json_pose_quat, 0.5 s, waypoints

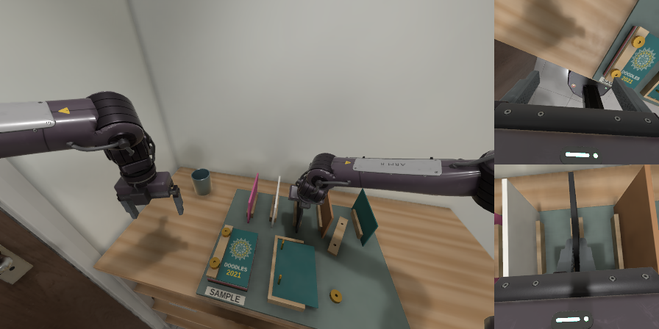R 598 -273 129, 53 -19 -83, -33 -94 0, 7. L 481 199 264, 0 0 -100, 0 -100 0, 110. Base. Camera 144 -10 659, 80 -9 -60, -11 -99 0
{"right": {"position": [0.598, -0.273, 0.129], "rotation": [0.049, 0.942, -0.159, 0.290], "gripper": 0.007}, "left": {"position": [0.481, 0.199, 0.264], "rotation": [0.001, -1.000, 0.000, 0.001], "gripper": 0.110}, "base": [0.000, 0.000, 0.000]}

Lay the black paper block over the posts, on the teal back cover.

{"right": {"position": [0.585, -0.270, 0.182], "rotation": [0.030, 0.941, -0.164, 0.295], "gripper": 0.000}, "left": {"position": [0.481, 0.199, 0.263]}}
